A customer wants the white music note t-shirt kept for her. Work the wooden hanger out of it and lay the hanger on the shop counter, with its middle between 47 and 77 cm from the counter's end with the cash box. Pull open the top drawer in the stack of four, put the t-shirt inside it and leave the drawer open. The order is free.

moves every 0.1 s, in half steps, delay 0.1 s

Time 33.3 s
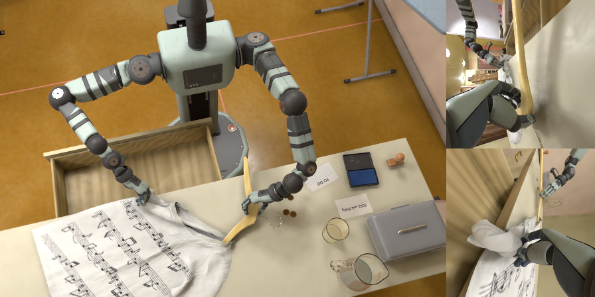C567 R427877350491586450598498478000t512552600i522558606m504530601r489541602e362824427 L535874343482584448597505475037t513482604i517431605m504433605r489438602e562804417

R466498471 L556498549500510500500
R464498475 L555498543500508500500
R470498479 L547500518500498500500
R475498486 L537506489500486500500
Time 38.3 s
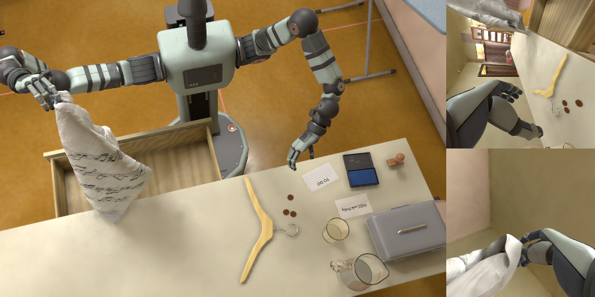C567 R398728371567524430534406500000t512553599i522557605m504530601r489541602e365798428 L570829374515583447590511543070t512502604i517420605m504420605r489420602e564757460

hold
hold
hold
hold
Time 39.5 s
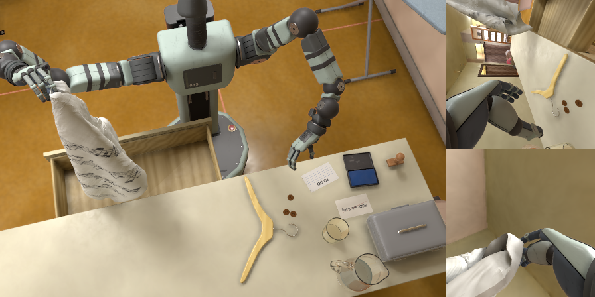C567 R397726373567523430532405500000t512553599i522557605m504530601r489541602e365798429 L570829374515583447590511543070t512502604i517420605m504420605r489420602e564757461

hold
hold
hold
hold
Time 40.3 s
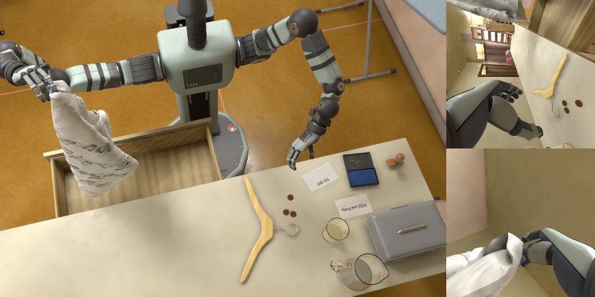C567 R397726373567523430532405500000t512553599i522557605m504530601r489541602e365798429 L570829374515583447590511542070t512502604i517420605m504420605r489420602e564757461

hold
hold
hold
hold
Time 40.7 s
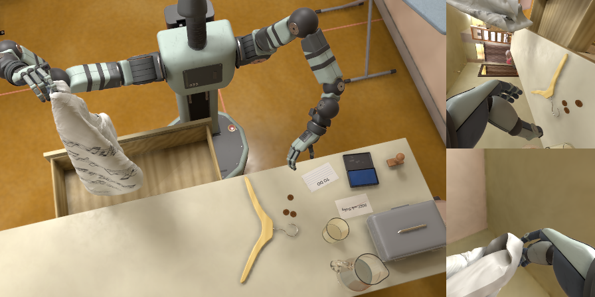C567 R397726373567523430532405500000t512553599i522557605m504530601r489541602e365798429 L570829374515583447590511543070t512502604i517420605m504420605r489420602e564757461

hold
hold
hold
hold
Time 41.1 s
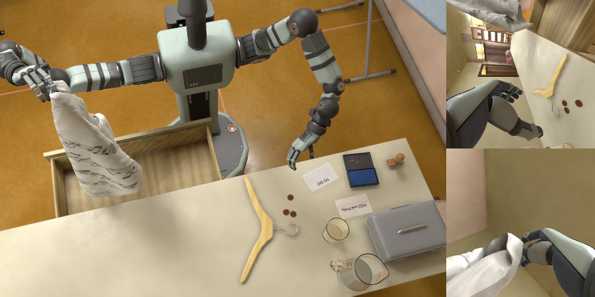C567 R397726373567523430532405500000t512553599i522557605m504530601r489541602e365798429 L570829374515583447590511543070t512502604i517420605m504420605r489420602e564757461

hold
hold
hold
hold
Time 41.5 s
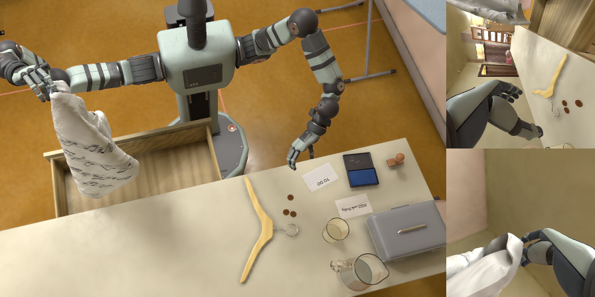C567 R397726373567523430532405500000t512553599i522557605m504530601r489541602e365798429 L570829374515583447590511543070t512502604i517420605m504420605r489420602e564757461

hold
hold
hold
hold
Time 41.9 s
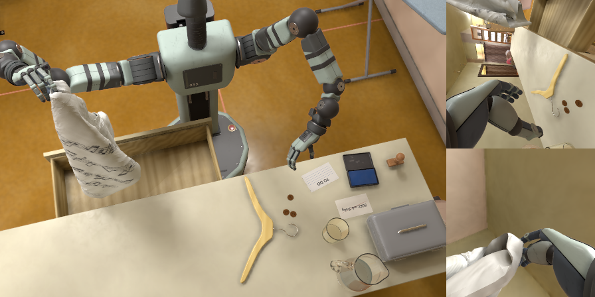C567 R397726373567523430532405500000t512553599i522557605m504530601r489541602e365798429 L570829374515583447590511543070t512502604i517420605m504420605r489420602e564757461

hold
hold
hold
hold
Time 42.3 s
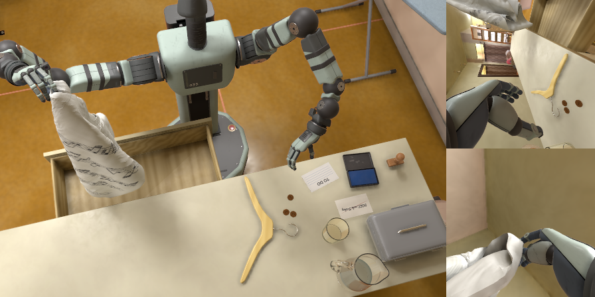C567 R397726373567523430532405500000t512553599i522557605m504530601r489541602e365798429 L570829374515583447590511543070t512502604i517420605m504420605r489420602e564757461

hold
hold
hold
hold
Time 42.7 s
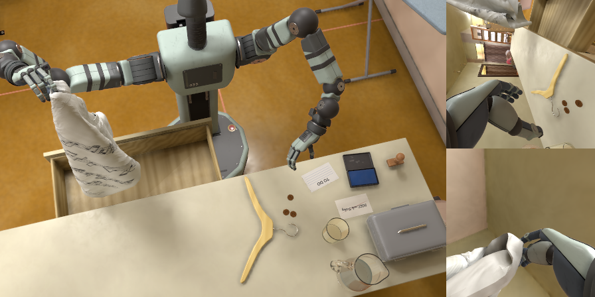C567 R397726373567523430532405500000t512553599i522557605m504530601r489541602e365798429 L570829374515583447590511543070t512502604i517420605m504420605r489420602e564757461

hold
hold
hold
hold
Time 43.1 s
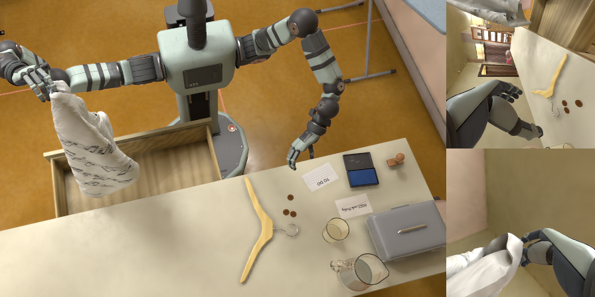C567 R397726373567523430532405500000t512553599i522557605m504530601r489541602e365798429 L570829374515583447590511543070t512502604i517420605m504420605r489420602e564757461

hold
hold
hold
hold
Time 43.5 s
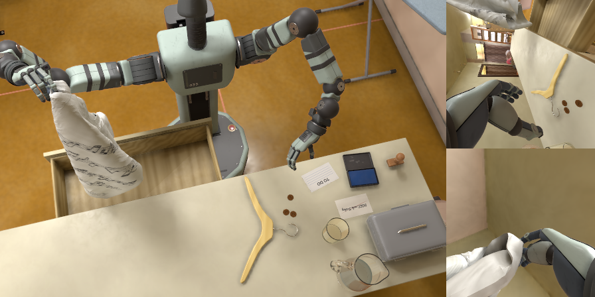C567 R397726373567523430532405500000t512553599i522557605m504530601r489541602e365798429 L570829374515583447590511543070t512502604i517420605m504420605r489420602e564757461

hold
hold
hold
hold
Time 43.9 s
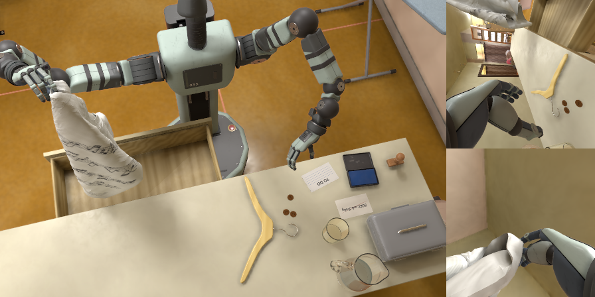C567 R397726373567523430532405500000t512553599i522557605m504530601r489541602e365798429 L570829374515583447590511543070t512502604i517420605m504420605r489420602e564757461

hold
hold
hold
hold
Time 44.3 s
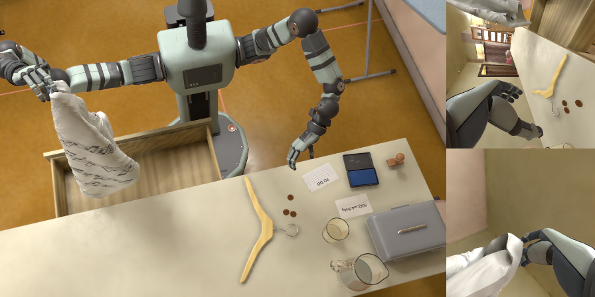C567 R397726373567523430532405500000t512553599i522557605m504530601r489541602e365798429 L570829374515583447590511543070t512502604i517420605m504420605r489420602e564757461

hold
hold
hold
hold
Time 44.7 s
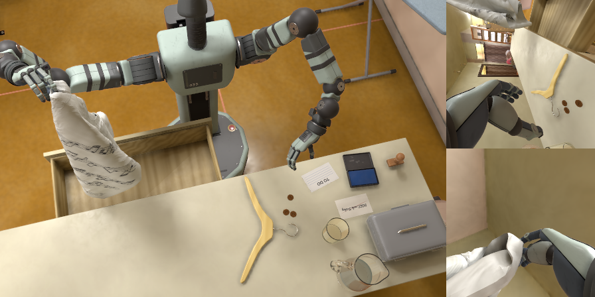C567 R397726373567523430532405500000t512553599i522557605m504530601r489541602e365798429 L570829374515583447590511543070t512502604i517420605m504420605r489420602e564757461

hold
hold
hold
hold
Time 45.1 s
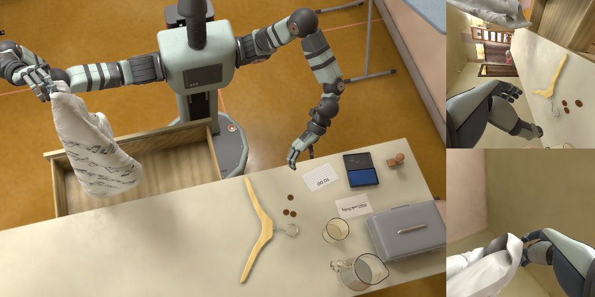C567 R397726373567523430532405500000t512553599i522557605m504530601r489541602e365798429 L570829374515583447590511543070t512502604i517420605m504420605r489420602e564757461

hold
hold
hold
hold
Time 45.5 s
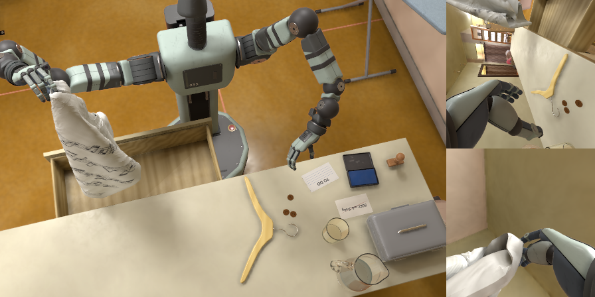C567 R397726373567523430532405500000t512553599i522557605m504530601r489541602e365798429 L570829374515583447590511543070t512502604i517420605m504420605r489420602e564757461

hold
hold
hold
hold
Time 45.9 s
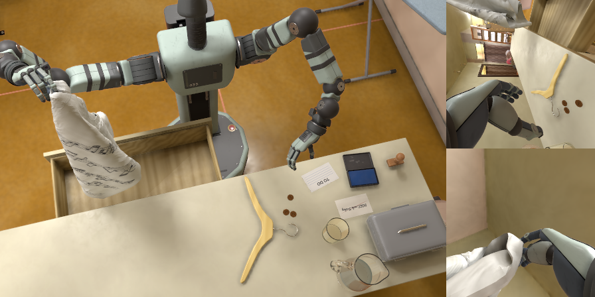C567 R397726373567523430532405500000t512553599i522557605m504530601r489541602e365798429 L570829374515583447590511543070t512502604i517420605m504420605r489420602e564757461

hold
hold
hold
R492508527502496502500
R482522551504494504500
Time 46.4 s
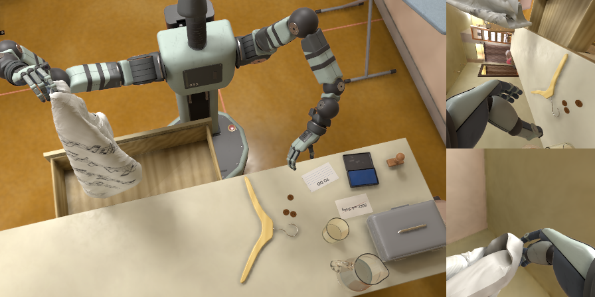C567 R397726374567523430532405500000t512553599i522557605m504530601r489541602e365798429 L570829374515583447590511543070t512502604i517420605m504420605r489420602e564757461

R481546557505494506500
R486570547507494511500 L500498504
R491586533507494513500
R496592522507494513500
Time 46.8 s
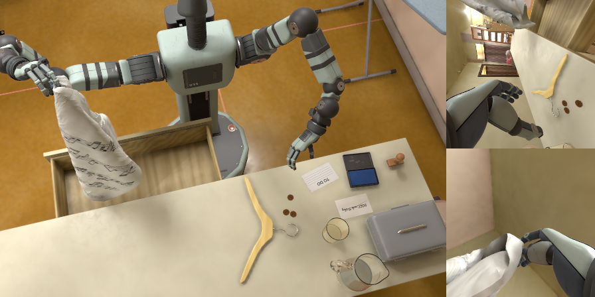C567 R393738384569530434538407498000t512553599i522557605m504530601r489541602e361804433 L570829375515583447590511542070t512502604i517420605m504420605r489420602e564757461

R501596510507494513500
R504596504507494513500
R508596499507494513500
R512596495507494513500
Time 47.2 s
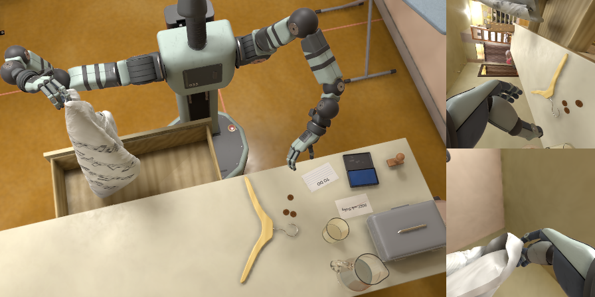C567 R393760386568540439546412494000t512553599i522557605m504530601r489541602e357819442 L570829374515583447590511542070t512502604i517420605m504420605r489420602e564757460

R517598491505492512500
R521598490505492512500
R527598488505492512500
R531598490505490512500
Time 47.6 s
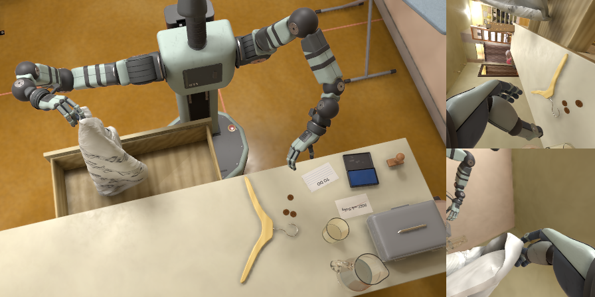C567 R396782383568548444554416493000t512553599i522557605m504530601r489541602e356830449 L570829374515583447590511542070t512502604i517420605m504420605r489420602e564757460

R535596493505488512500
R537596495505488512500
R536596499507488511500
R538596501507488511500
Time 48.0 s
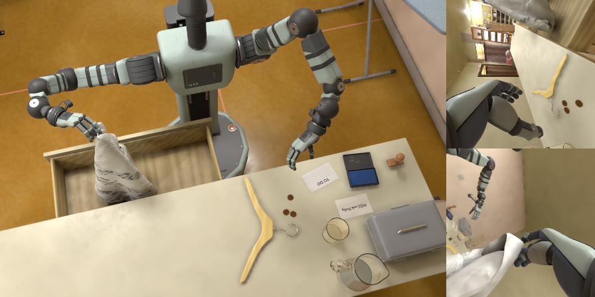C567 R404804381567557452562422495000t512553599i522557605m504530601r489541602e357837455 L570829374515583447590511543070t512502604i517420605m504420605r489420602e564757460

R538596503505488510500
R538596505503488510500
R540596507503488510500
R539596509505488512500
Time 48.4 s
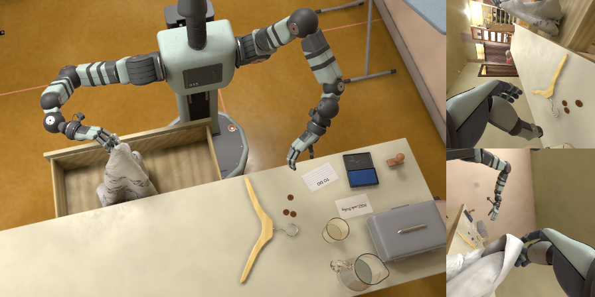C567 R412826382567563461568427498000t512553599i522557605m504530601r489541602e358841460 L570829374515583447590511543070t512502604i517420605m504420605r489420602e564757460

R541598509503488510500
R543598510503486510500e500500496
R543598512503486510500
R545598512501486508500
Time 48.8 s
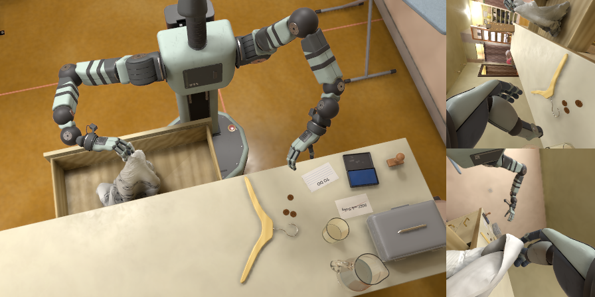C567 R421848384566569470573432503000t512553599i522557605m504530601r489541602e358841462 L570829374515583447590511543070t512502604i517420605m504420605r489420602e564757460

R547596512499486508500
R549596514499484508500
R549592514499484508500
R549590514499486510500
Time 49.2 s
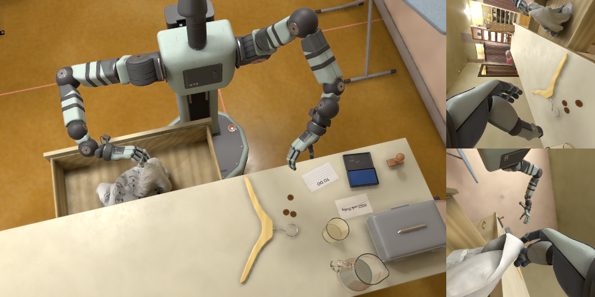C567 R431869386565573477576436512000t512553599i522557605m504530601r489541602e357838456 L570829374515583447590511543070t512502604i517420605m504420605r489420602e564757460

R549586514499486510500
R547582514497484510500t506520486
R539570513495486510500
R531560515493488509500
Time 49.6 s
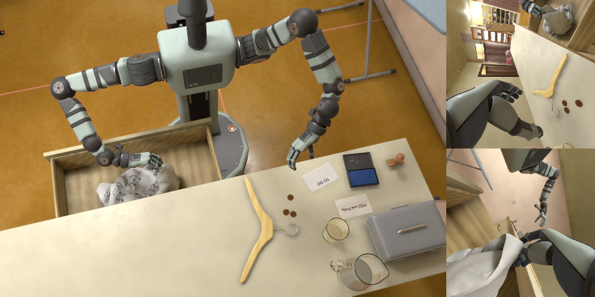C567 R441888389562577484578442522000t512553599i522557605m504530601r489541602e358830441 L570829374515583447590511543070t512502604i517420605m504420605r489420602e564757461

R531558515493488511500
R535558517491488511500
R539560517489486511500
R539560517487486513500
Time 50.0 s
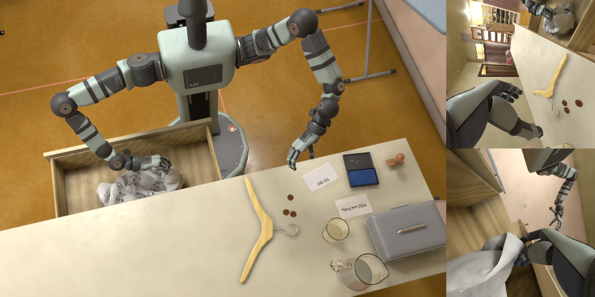C567 R448901392557581485580450532000t512553599i522557605m504530601r489541602e366819419 L570829374515583447590511543070t512502604i517420605m504420605r489420602e564757461

R539560519487486515500
R536558521487484515500
R531554519487486513500
R527546514489488511500
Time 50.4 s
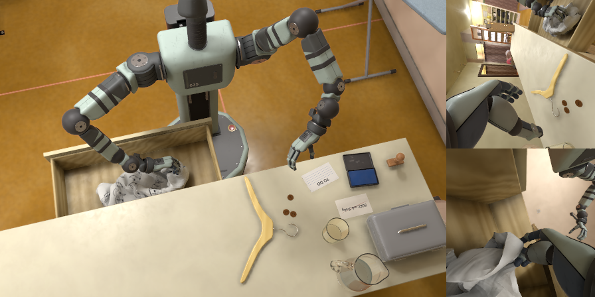C567 R456915395550585483580462546000t512553599i522557605m504530601r489541602e377822404 L570829374515583447590511543070t512502604i517420605m504420605r489420602e564757461

R519532512491492509500
hold
hold
R498498502
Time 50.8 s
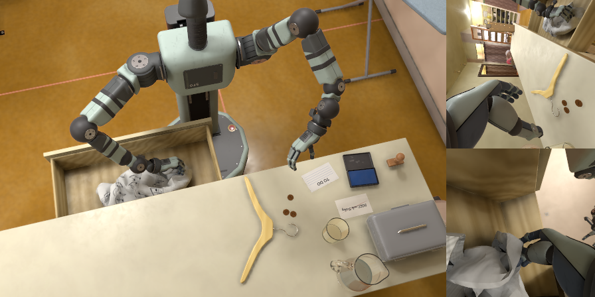C567 R459920397546587481580468551000t512553599i522557605m504530601r489541602e384825399 L570829374515583447590511543070t512502604i517420605m504420605r489420602e564757461

hold
hold
hold
R498500498
hold
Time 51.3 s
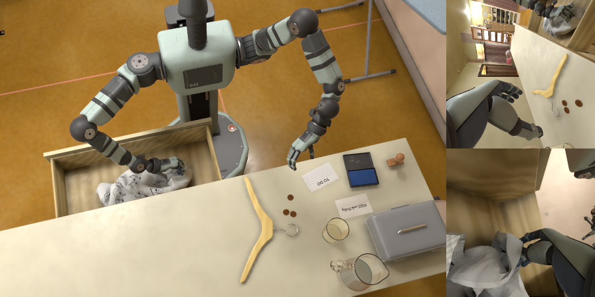C567 R458920397546587481580468551000t512553599i522557605m504530601r489541602e384825399 L570829374515583447590511542070t512502604i517420605m504420605r489420602e564757461

R498500500
hold
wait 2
Rt504509493i496484494m500505501r500504501
Rt502485503i496496498m499522506r500510500
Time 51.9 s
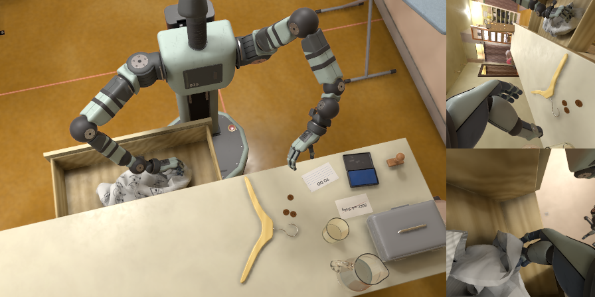C567 R458921396546587481580468551000t512553599i522557605m504531601r489541602e384825399 L570829374515583447590511542070t512502604i517420605m504420605r489420602e564757461

Rt501469506i496505500m499531505r500519501
Rt501462506i496507500m499528506r500519499
Rt500464504i497506500m500517502
Rt500482500m500509500
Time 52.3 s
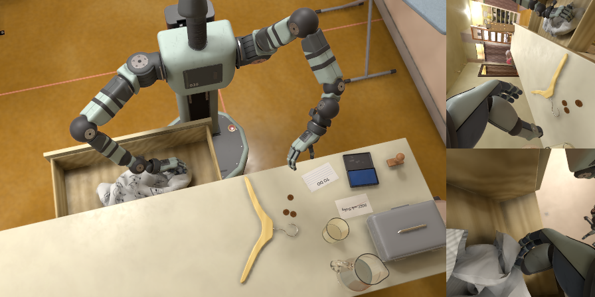C567 R458921396546587481580468551023t513524604i518562605m503558606r489561603e384825399 L570829374515583447590511542070t512502604i517420605m504420605r489420602e564757461

Rt499495500i500501500
Rt499501500m500504500
Ri500499500m500502500
Ri500499500
hold
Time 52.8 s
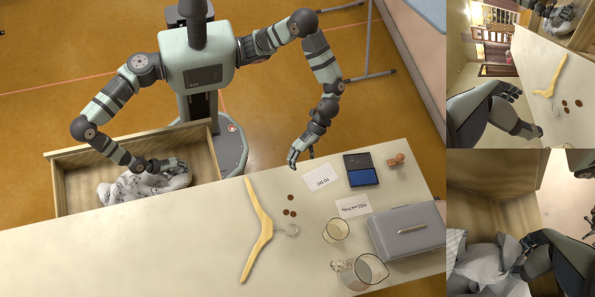C567 R458921396546587481580468551037t513515604i518564605m503564605r489564602e384825399 L570829374515583447590511542070t512502604i517420605m504420605r489420602e564757461

R500496500t500499500i500501500m500501500r500501500
R496482494
R493464487t500498500m500502500r500502500
R488440477t500497500i500502500m500503500r500503500
R482422468t500499500i500501500m500502500r500502500
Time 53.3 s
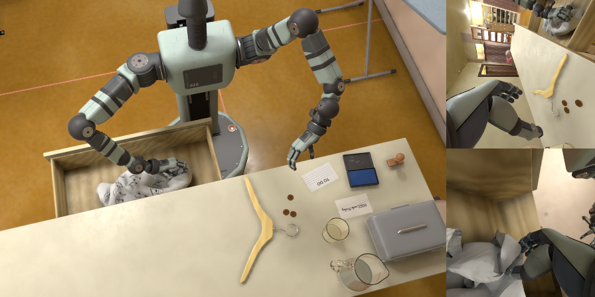C567 R457917395546587481580468551039t513514604i518565605m503564605r489565602e382822400 L570829374515583447590511542070t512502604i517420605m504420605r489420602e564757461

R479412462t500496500i500504500m500505500r500504500e467444535
R479410462t500499500i500501500m500501500r500501500e467452539
R479406462t500496500i500504500m500504500r500504500 Le506502500
R479406460t500499500i500501500m500501500r501501500
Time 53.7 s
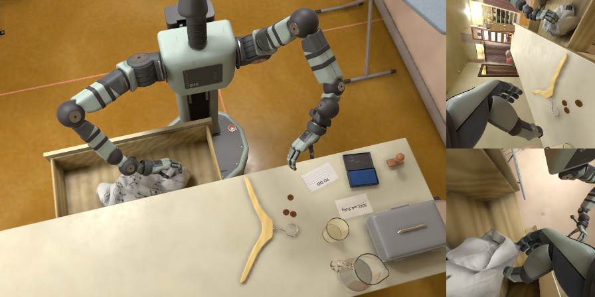C567 R453899387546587481580468551045t512511604i518568605m503568605r489569602e375811407 L570829374515583447590511542070t512502604i517420605m504420605r489420602e564757461

R483408459500504500500t500496500i500504500m500504500r501504500
R488408453498508502500t500499500i500501500m500501500r500501500
R492410449498512502500t500496500i500503500m500504500r500503500
R496414446496514502500t500499500i500501500m500501500r500500501
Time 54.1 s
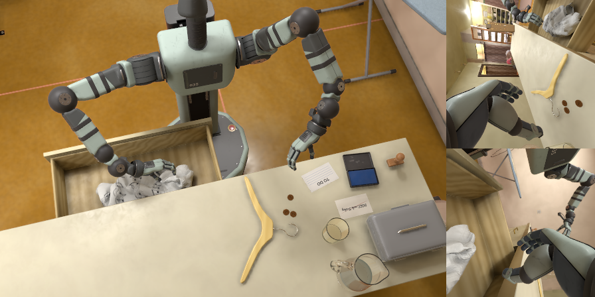C567 R449879377545587479582469549051t512508604i518571605m503571605r490572602e371803415 L570829374515583447590511542070t512502604i517420605m504420605r489420602e564757461

R505418442494520502500t500496500i500504500m500504500r500504500
R509420439494524504500t500499500i500501500m500501500r500501500
R513422439494528504500t500496500i500503500m500504500r500504500
R515422437494528504500t500499500i500501500m500501500r500501500
